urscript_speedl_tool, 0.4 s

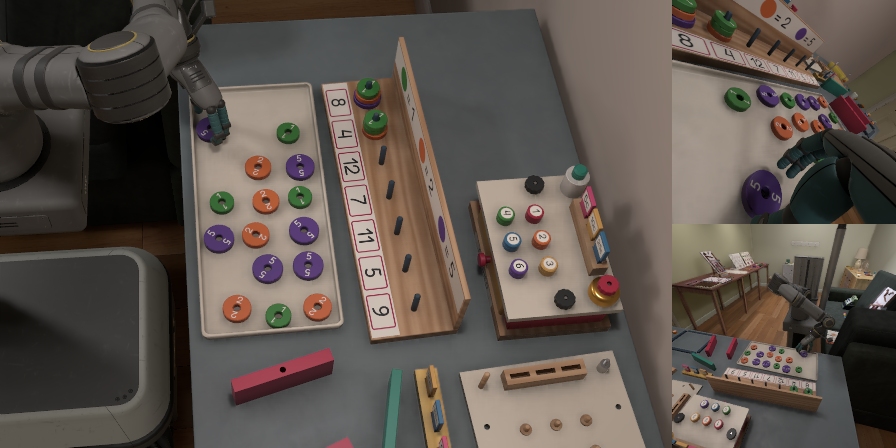R -123 1194 883, 0 100 -1, 56 0 -83, 49, tips 12 8 105, 18 70 105, 3 70 105. Base. Camera 1226, 5 86 51, 100 -6 0

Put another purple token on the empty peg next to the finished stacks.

speedl(in_tool([0.000, 0.000, 0.021, 0.00, 0.00, 0.00]), a=5)
rq_move(158)
set_thumb([0.003, 0.028, -0.005])
set_index([0.000, -0.017, -0.002])
set_middle([0.000, -0.011, -0.002])
set_base([0.000, 0.000, 0.000])
